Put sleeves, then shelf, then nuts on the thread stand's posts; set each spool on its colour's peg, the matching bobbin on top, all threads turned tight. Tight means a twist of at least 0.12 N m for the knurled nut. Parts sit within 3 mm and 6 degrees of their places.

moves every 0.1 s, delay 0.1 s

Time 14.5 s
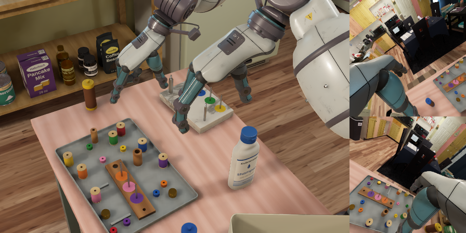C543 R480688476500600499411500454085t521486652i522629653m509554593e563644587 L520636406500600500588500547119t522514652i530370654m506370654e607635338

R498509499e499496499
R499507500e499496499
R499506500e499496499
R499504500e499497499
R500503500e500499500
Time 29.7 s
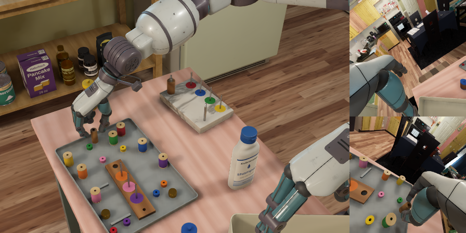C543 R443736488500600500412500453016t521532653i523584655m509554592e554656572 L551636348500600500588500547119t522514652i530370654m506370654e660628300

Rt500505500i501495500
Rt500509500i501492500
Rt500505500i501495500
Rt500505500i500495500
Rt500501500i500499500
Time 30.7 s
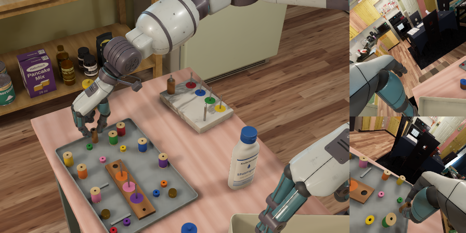C543 R443736488500600500412500453003t521541653i524575655m509554588e554656572 L550636348500600500588500547119t522514652i530370654m506370654e660628300

R505474501m500500496
R513464503t502511497m500500496
R529467506
R545478509500500499500m500500496
R554487511
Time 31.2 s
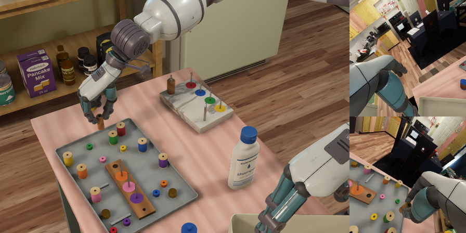C543 R455722490499600500412500453003t521541653i524575655m509554583e560650582 L550637348500600500588500547119t522514652i530370654m506370654e660628300

R555488512e529480535
R555489512m500501498
R555489511
R555490510
R555490511
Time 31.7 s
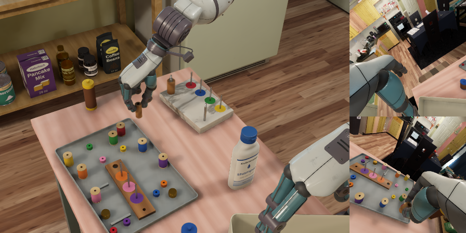C543 R480716496499600500412499453004t521541653i524575655m509555579e573642597 L550636348500600500588500547119t522514652i530370654m506370654e660629300

R556490512
R556489511
R556490511
R555490511500499498500
R554490511
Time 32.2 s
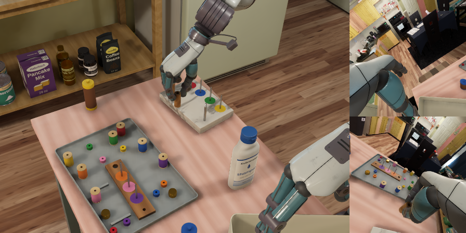C543 R512710503500600500412500453004t521541653i524575655m509555579e595630612 L551636348500600500588500547119t522514652i530370654m506370654e660629300

R550491510
R536500507
R520507504e512496505
R507508502e504502502
hold
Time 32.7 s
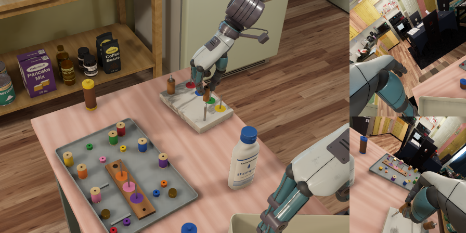C543 R528709507500600500412500453004t521541653i524575655m509555579e606625617 L551636348500600500588500547119t522514652i530370654m506370654e660628300

R500502500
hold
hold
hold
R500503499
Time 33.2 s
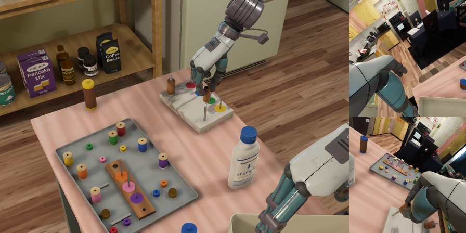C543 R528710507501600500412501453004t521541653i524575655m509555579e606625617 L551636348500600500588500547119t522514652i530370654m506370654e660628300

R501505499
R501506499t503511497
R500507500500500501500
R500511500
R501516500499500501500
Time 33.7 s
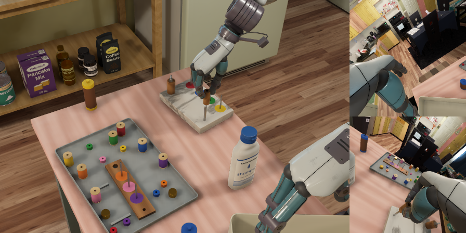C543 R528713506500600500412500453004t521541653i524575655m509555579e605626617 L551636348500600500588500547119t522514652i530370654m506370654e660628300

R501523500499500502500
R500528501
R500530500500500501500
R500528500500500501500
R501520500
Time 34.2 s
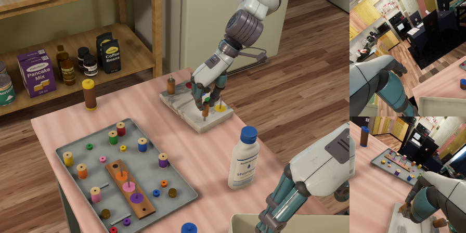C543 R528727506498600499412498453004t521541653i524575655m509555579e601628615 L550636348500600500588500547119t522514652i530370654m506370654e660628300

R501512500
R500505500
hold
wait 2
R500499500t501505499i500495499
Rt500501500i500500501
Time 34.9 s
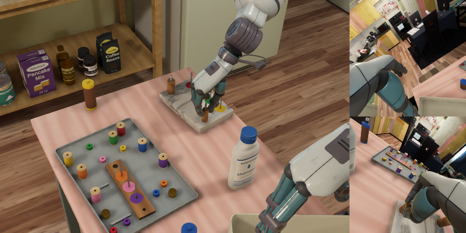C543 R528730507498600499412498453004t522541653i524575655m509555579e600629615 L551636348500600500588500547119t522514652i530370654m506370654e660628300

Rt500499500i500501500
hold
Rt500499500i500500499
R500499500t500499500i500501500
R500492500t500495500i499505500m500500501
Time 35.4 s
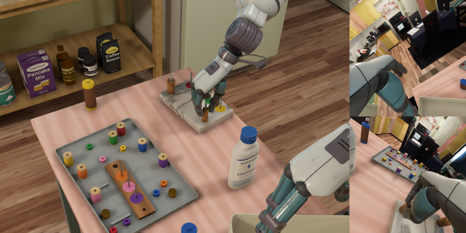C543 R528730507498600499412498453007t521539653i524577655m509555579e600629615 L551636348500600500588500547119t522514652i530370654m506370654e660628300

R499484499500501500500t501491500i499509500m500499506
R494474493500505500500t500489500i498511500m500499505
R488470487499510500500t500489500i499511500m499499509
R479478478499515500500t500489500i499510500m499500508
R473492473500518500500t500489500i499510500
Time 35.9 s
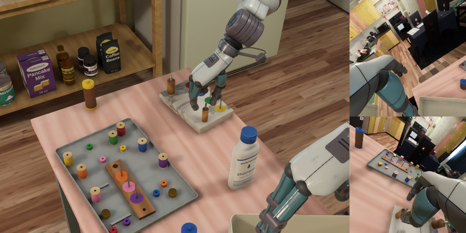C543 R526720504498600499409497459023t521528653i522589655m509554586e600628614 L551636348500600500588500547119t522514652i530370654m506370654e660628300

R471501471500519499500t500492500
R471503473500519500500t500495500i500504500m500500502
R473502474500519500500
R476502475501519500500
R477502476501519500500e460519464
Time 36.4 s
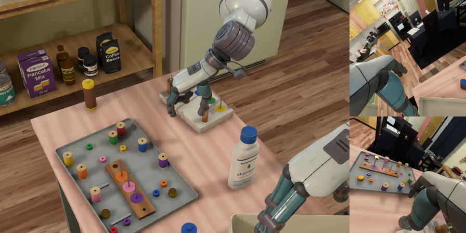C543 R511719489499600499400499495040t521516653i521599655m508554593e575643598 L550636348500600500588500547119t522514652i530370654m506370654e660628300

R476502476500520501500e462516463
R475502476500520501500
R476503476501519500500
R477502477501519500500
R477502477500519500500
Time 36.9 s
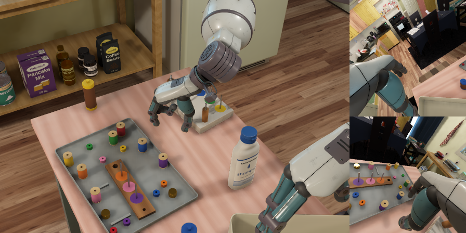C543 R499720477499600499404500529040t521516653i521600655m508554593e557652578 L550636348500600500588500547119t522514652i530370654m506370654e660628300

R477502476500519500500
R476502476501519500500e474511455
R475502475501519500500e476509454
R475502475500519500500e478510453
R475503474500519500500e480511452
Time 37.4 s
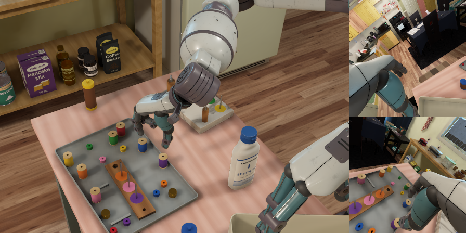C543 R488720465500600499418500557040t521516653i521600655m508554593e547657560 L551636348500600500588500547119t522514652i530370654m506370654e660628300

R473503473500519500500e482510449
R470501471501519500500e484508446
R471503472501517500500e486507446
R480509479501512501500e491507461
R488512488500506501500
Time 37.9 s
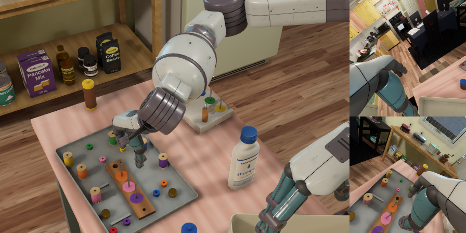C543 R473722451501600500442501582040t521516653i521600655m508554593e538661533 L551636348500600500588500547119t522514652i530370654m506370654e660628300

R495508496
hold
hold
hold
hold
